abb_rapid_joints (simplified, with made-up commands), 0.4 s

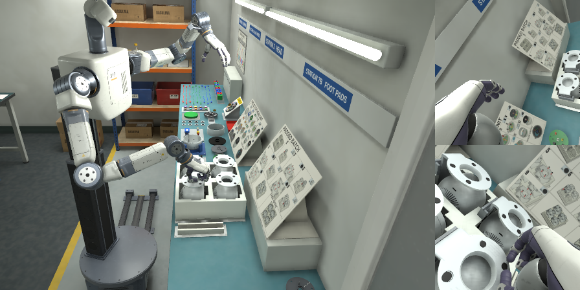R joints 25 31 -36 104 33 -69 11, 543 -133 172, 0 0 -100, 87 49 0, 5, tips 18 33 106, 18 62 108, 7 44 74, -10 41 65, -21 39 60. L joints 80 72 -38 111 92 -95 15, 470 343 572, 0 0 -100, -93 38 0, 96, tips 15 21 118, 21 -114 119, 4 -115 121, -13 -115 117, -28 -113 96. Torso joints 862. Base. Camera 858 -1173 929, -20 86 -47, 97 24 4
T_ROB_R: MoveAbsJ [25.1,30.6,-36.2,104.3,33.3,-68.8,10.9], v10, fine, tool0;
T_ROB_R: g_MoveTo 4.7;
T_ROB_R: Set_thumb [17.6,32.8,106.0];
T_ROB_R: Set_index [17.8,61.5,108.2];
T_ROB_R: Set_middle [6.6,43.6,73.8];
T_ROB_R: Set_ring [-9.5,40.6,65.5];
T_ROB_R: Set_little [-21.5,39.3,59.5];
T_ROB_L: MoveAbsJ [79.7,72.0,-38.2,110.6,92.1,-94.7,15.5], v10, fine, tool0;
T_ROB_L: g_MoveTo 96.0;
T_ROB_L: Set_thumb [15.0,20.8,117.9];
T_ROB_L: Set_index [21.2,-114.5,118.7];
T_ROB_L: Set_middle [4.2,-115.1,120.7];
T_ROB_L: Set_ring [-12.7,-115.3,116.6];
T_ROB_L: Set_little [-28.0,-112.8,96.2];
Set_torso [862.0];
Set_base [0.0,0.0,0.0];

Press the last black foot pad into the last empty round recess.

T_ROB_R: MoveAbsJ [26.5,30.7,-36.6,104.7,34.2,-72.8,11.3], v30, fine, tool0;
T_ROB_R: Set_thumb [17.6,32.7,106.0];
T_ROB_R: Set_index [17.5,61.4,108.1];
T_ROB_R: Set_middle [6.6,43.4,73.2];
T_ROB_R: Set_ring [-9.5,40.7,65.1];
T_ROB_R: Set_little [-21.2,39.3,59.2];
T_ROB_L: Set_thumb [15.1,20.9,117.9];
T_ROB_L: Set_index [21.3,-115.2,118.1];
T_ROB_L: Set_middle [4.3,-116.0,119.9];
T_ROB_L: Set_ring [-12.6,-114.6,117.0];
T_ROB_L: Set_little [-28.0,-112.8,96.3];
Set_base [0.0,-0.1,0.0];
